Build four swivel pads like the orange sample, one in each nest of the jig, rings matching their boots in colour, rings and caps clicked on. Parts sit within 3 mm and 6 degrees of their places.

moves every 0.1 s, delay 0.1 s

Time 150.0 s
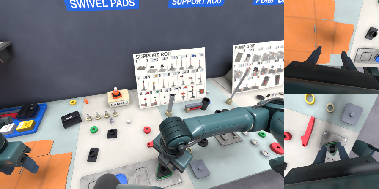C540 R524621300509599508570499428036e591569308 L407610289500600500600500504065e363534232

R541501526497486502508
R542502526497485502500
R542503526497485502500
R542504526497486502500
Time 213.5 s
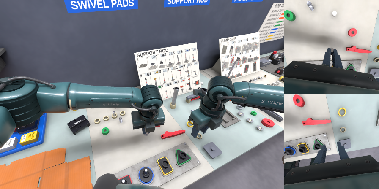C540 R553610322500600500592500539035e619547286 L504616324498599514599500514008e434545299

L532499459500511500500
L529500462500510500500
L522500470499507500500
L514500481499504499500
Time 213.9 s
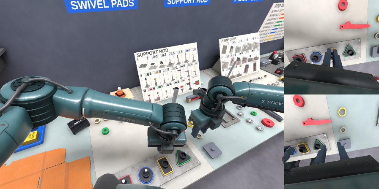C540 R553610322500600500592500539035e619547286 L517616307500599514600501498008e443545300

L507500490
L502500497500501500500
hold
L500500501
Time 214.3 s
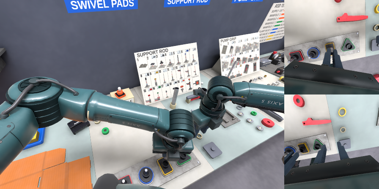C540 R553610322500600500592500539035e619547286 L520616303500599514600500496008e446545299

hold
hold
L500505494
L500510489
L500511492
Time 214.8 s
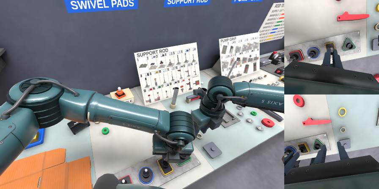C540 R553610322500600500592500539035e619547286 L520618301500599514600500496008e446546299

L500510497
L500510499
L500509500
L500509500
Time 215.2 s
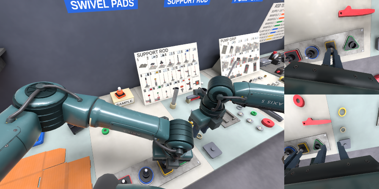C540 R553610322500600500592500539035e619547286 L520623300500599514600500496008e447549299

L500508500
L500504500
hold
hold
L500503500500499500512
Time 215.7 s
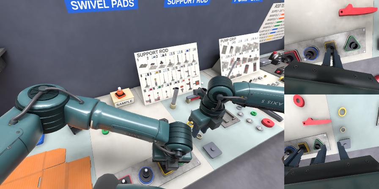C540 R553610322500600500592500539035e619547286 L520624300500599514600500496008e448549299

hold
hold
hold
L499494501
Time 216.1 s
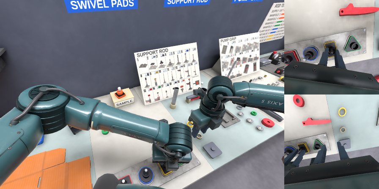C540 R553610322500600500592500539035e619547286 L520625300500599514600500497020e448550299

L499485502
L492480509500496500500
L480480520501490500500
L471485531501486500500
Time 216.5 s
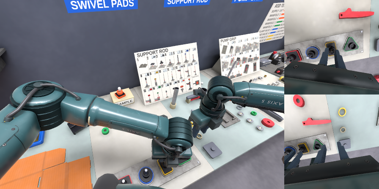C540 R553610322500600500592500539035e619547286 L518620302500599514600500499020e445547299

L465494537501484501500
L463500540502482501508
L463502540502482501500
L462502540502483501500
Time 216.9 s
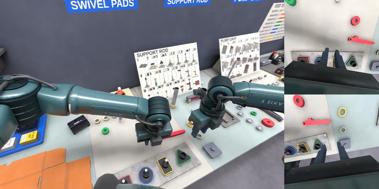C540 R553610322500600500592500539035e619547286 L502616320495599516596501526020e432544299

L462503540502483501500
L463503540502483501500
L463504539502483501500
L463504539502483501500
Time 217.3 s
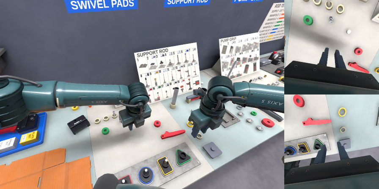C540 R553610322500600500592500539035e619547286 L486617338489598516586501551028e425544298

L463504539502483501500
L463504539502483501500
L465505538502483501500
L470504532502486501500
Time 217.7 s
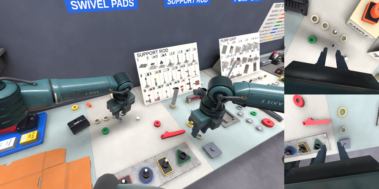C540 R553610322500600500592500539035e619547286 L469619355484598515570501572028e425547298

L479502522502491501500
L489501512501495500500
L496501505
hold
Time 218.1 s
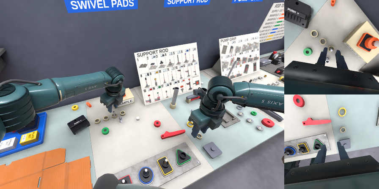C540 R553610322500600500592500539035e619547286 L461621364481597514560500580028e427548298

hold
hold
hold
L501510499500501501500
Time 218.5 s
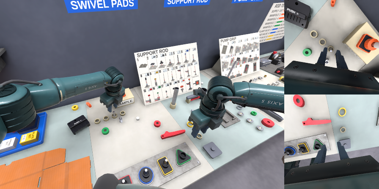C540 R553610322500600500592500539035e619547286 L461621364481597514560500580028e427548298

L502520499
L502521499
L500515500
L500508500501500500500
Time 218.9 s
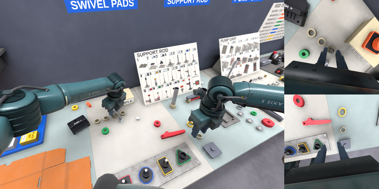C540 R553610322500600500592500539035e619547286 L462629364481597514561500579028e430553298

hold
hold
L500500500500500500472
hold
